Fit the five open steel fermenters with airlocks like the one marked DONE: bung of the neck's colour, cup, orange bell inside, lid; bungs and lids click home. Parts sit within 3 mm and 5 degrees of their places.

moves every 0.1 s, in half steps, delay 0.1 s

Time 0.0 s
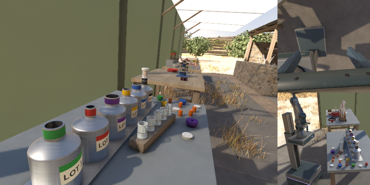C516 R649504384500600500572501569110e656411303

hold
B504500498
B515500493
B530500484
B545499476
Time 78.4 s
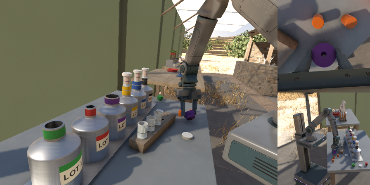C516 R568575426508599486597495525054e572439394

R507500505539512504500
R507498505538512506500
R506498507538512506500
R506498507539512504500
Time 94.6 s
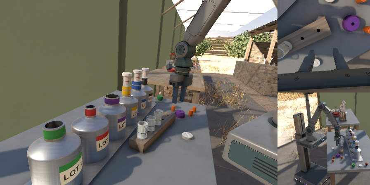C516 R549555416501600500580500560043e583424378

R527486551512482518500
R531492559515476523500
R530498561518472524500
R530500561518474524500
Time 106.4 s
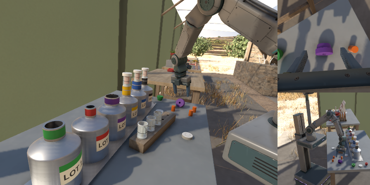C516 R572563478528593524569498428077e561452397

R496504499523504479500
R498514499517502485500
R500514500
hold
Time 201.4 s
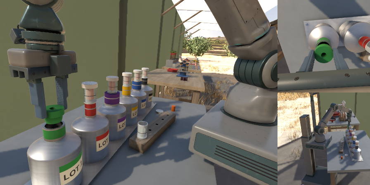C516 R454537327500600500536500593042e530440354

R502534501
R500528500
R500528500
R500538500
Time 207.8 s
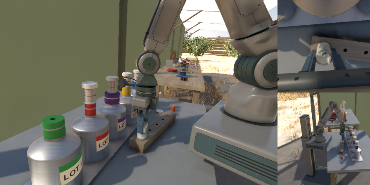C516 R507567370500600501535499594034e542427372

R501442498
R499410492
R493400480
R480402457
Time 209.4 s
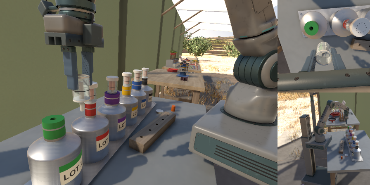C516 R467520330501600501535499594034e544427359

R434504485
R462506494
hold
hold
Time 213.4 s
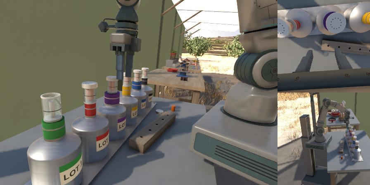C516 R491523374499600500536500593051e564416373

R568534589501500498491
R568536589
R567538588
R567538588
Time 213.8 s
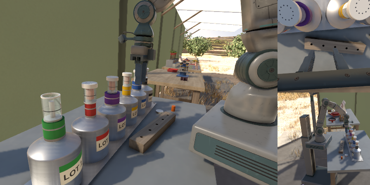C516 R505530392500600500536500593042e570415376

R567538588
R567540588
R568540586
R568542586
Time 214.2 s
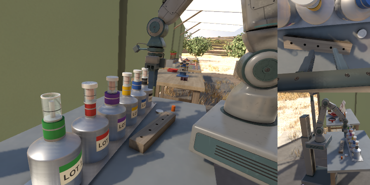C516 R518538409500600500536500593042e572415381

R568542586
R565544587
R565544587
R566546585
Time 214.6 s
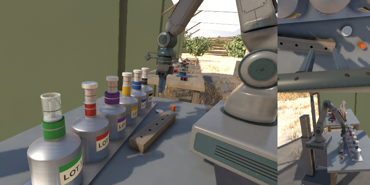C516 R531546427500600500536500593042e570416389

R566546585
R565548584
R565550584
R564552581
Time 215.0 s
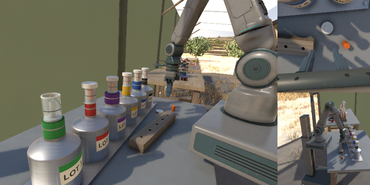C516 R544556443500600500536500593042e568421403

R557550573
R545546559
R530536540500498500500
R516520519
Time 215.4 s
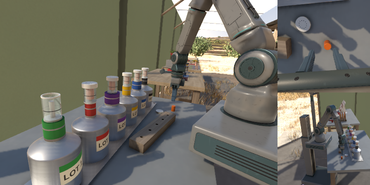C516 R555566457500600500536500593042e570428419

hold
hold
hold
hold
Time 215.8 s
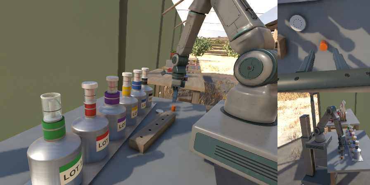C516 R556567459500600500535500594042e570430422

R498520499
R498540499
R498548499
R499540502
R500522500
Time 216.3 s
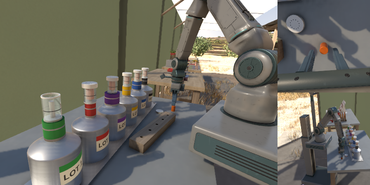C516 R556574458500600500535500594042e568434426

hold
R500500500
R500500500500500500475
hold
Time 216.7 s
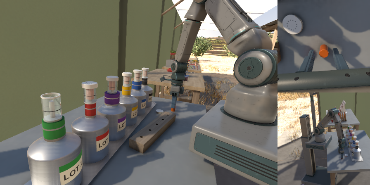C516 R556576458500600500535500594042e568436428

hold
hold
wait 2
R496474492
R491446478
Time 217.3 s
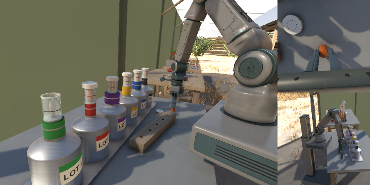C516 R556577459500600500535500594021e568436429

R479428452
R465430426
R456436412
R454442405
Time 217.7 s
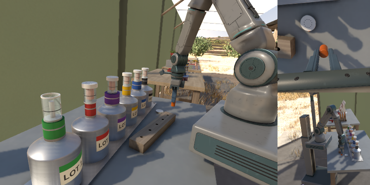C516 R552565450500600500535500594021e568427415

R449446404
R446448402
R445450403
R445454403
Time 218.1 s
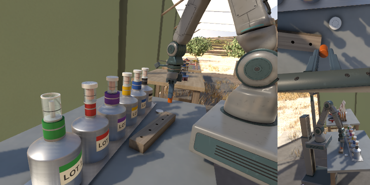C516 R542553431500600500535500594021e569418396

R442456404
R439456404
R438456406
R437458405
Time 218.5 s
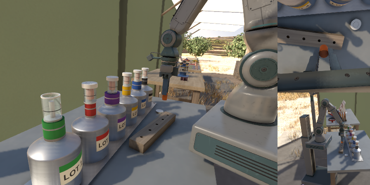C516 R531544412500600500535500594021e574414383

R434458405
R433460407
R433460409
R430462410
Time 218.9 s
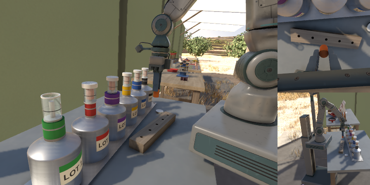C516 R518535393500600500535500594021e576413376

R429462409
R427464410
R426466412
R424466415e457512477
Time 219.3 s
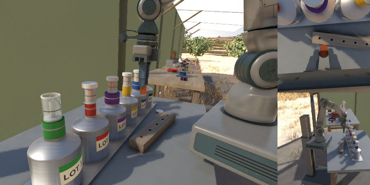C516 R503528374500600500535500594021e572414373

R422466414
R421468415
R420470417
R417470420
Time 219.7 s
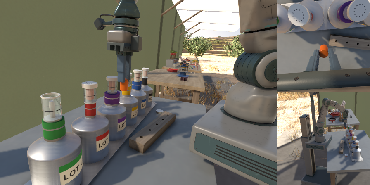C516 R488521357500600500535500594021e562417369

R416472419
R415474421
R413478422
R414484425
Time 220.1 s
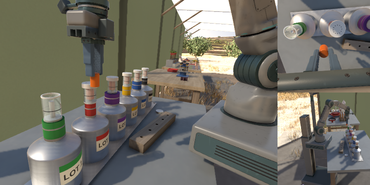C516 R471515341501600500535500594021e549423363

R429496439
R445508456
R470508477499502502500
hold
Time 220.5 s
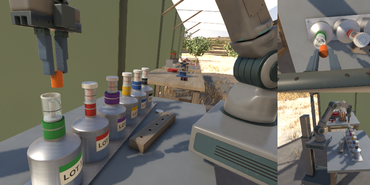C516 R456514328501600500535500594021e536433357

hold
hold
hold
R497522500
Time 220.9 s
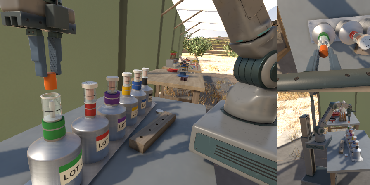C516 R455514327500600500536500593021e535434357

R497542500
R497552500
R498544499
R500526500
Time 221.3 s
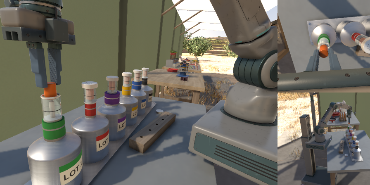C516 R454521327500600500536500593021e533436356

R500510500
hold
hold
hold
R502500501
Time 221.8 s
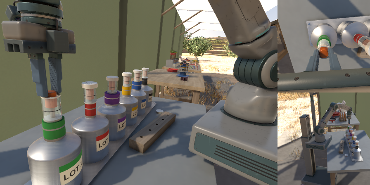C516 R454525327500600500536500593021e532437356

hold
hold
R499500502500500500510
hold
hold
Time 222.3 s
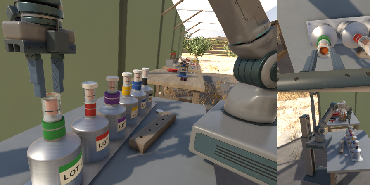C516 R454525327500600500536500593031e532437356

hold
R508474506
R518452516
R544448538
R567468561
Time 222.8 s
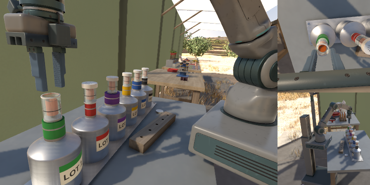C516 R455520328500600500536500593031e534434357

R579492577
R581508581
R580520583
R577524583
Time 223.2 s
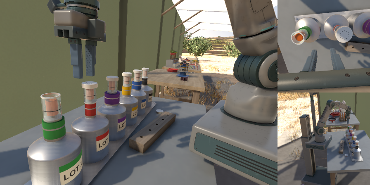C516 R470517342500600500536500593031e548424364

R573530585
R571534586
R571536586
R568538586
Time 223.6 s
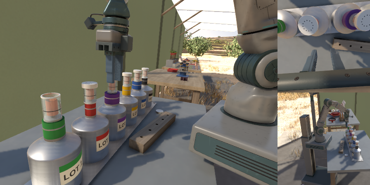C516 R485523359500600500536501593031e559418370

R567540588
R563542590501500498532
R563542590
R560544590
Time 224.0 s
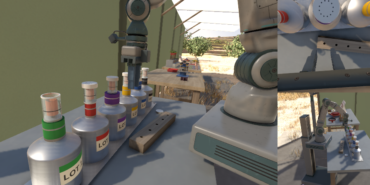C516 R499531377500600500536500593043e566416374

R557546591
R555548594
R552548594
R552548594
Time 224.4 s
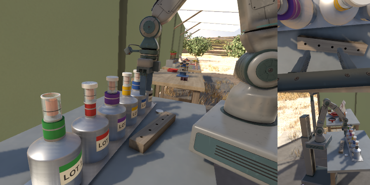C516 R510540395500600500536500593063e567416380

R550550593
R547550593
R546552595
R545552597
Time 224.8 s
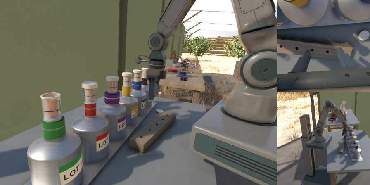C516 R520550414500600500536500593063e563419389

R541554596
R538554596
R536556595
R534556591
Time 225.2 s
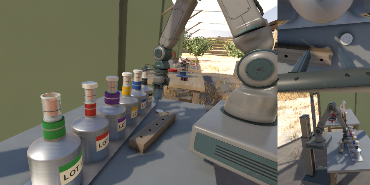C516 R529561433500600500536500593063e559425404

R527552573
R519544554
R510526527
R503510510
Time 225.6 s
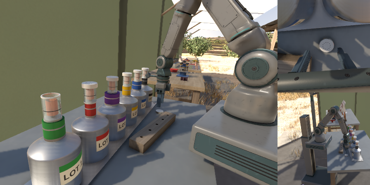C516 R534572448500600500536500593063e558433419

hold
hold
R500522497
R500542497
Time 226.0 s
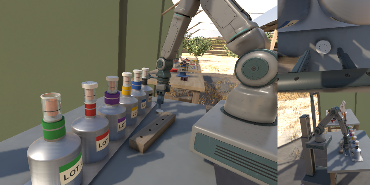C516 R535573449500600500536500593063e557434420

R498552499
R498542499
R500524497
hold
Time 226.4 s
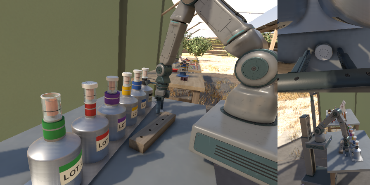C516 R534582449500600500536500593063e553440425

hold
R502500501500500500467
hold
R500500500
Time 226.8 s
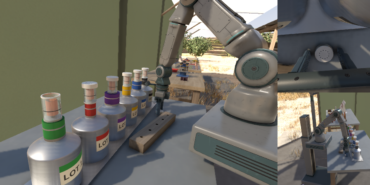C516 R534583449500600500536500593063e553441425

hold
hold
hold
R499474492
R494446478
